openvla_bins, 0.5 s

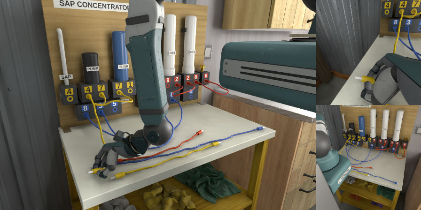R -184 206 619, -55 82 -11, -51 -23 83, 1, tips 16 35 105, 18 58 107, 7 45 64. Camera 404, 1 -95 -32

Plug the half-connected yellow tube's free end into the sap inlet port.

124 66 113 81 167 136 0 128 128 127 128 128 128 128 128 127
